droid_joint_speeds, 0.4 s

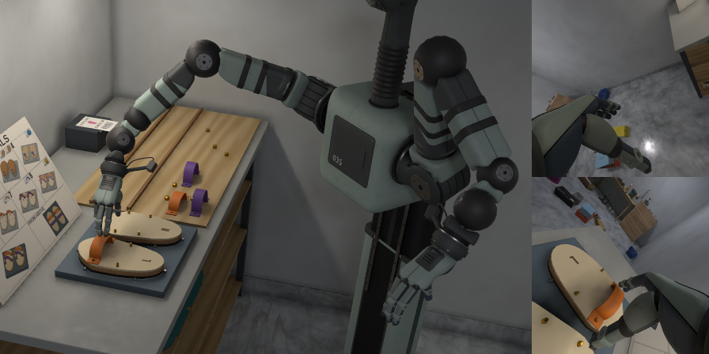R joints 116 30 -5 75 -32 -23 -61, 579 -319 105, 2 1 -100, 69 72 3, 81, tips 13 -10 103, 20 86 105, 5 88 105, -8 34 55. L joints 159 1 -75 134 -57 -13 -44, 328 416 296, -1 -1 -100, -100 -1 1, 81, tips 13 10 103, 18 -89 104, 3 -90 105, -11 -90 102. Torso joints 764. Base. Camera 1121 1049 1051, -52 -71 -48, -83 54 9

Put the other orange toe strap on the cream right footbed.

[0.60, 0.33, -0.66, 0.79, -0.11, 0.11, -0.56, 0.00, 0.000, 0.000, 0.000, 0.000, 0.000, 0.000, 0.000, 0.000, 0.000, 0.000, 0.000, 0.000, -0.01, 0.01, 0.01, -0.01, 0.00, 0.01, 0.01, 0.00, 0.000, 0.000, 0.000, 0.000, 0.000, 0.000, 0.000, 0.000, 0.000, 0.000, 0.000, 0.000, 0.001, 0.000, 0.000, 0.000]
